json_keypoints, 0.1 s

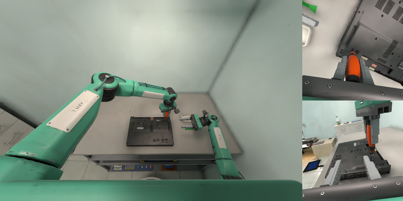R 526 -229 118, -1 99 -12, 100 1 0, 50. L 595 -119 128, 0 0 -100, -30 95 0, 26. Base. Head 0 46. Camera 136 -2 760, 69 0 -72, 0 -100 0
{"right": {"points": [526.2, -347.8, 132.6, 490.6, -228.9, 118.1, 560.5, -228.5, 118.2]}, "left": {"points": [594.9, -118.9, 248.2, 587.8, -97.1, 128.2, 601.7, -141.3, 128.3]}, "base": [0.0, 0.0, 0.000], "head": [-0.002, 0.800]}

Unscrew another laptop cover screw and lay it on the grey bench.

{"right": {"points": [526.3, -347.9, 132.7, 490.8, -228.9, 118.3, 560.7, -228.5, 118.3]}, "left": {"points": [595.4, -119.1, 249.1, 597.1, -109.5, 129.1, 592.8, -129.0, 129.1]}, "base": [-0.1, -0.1, 0.000]}
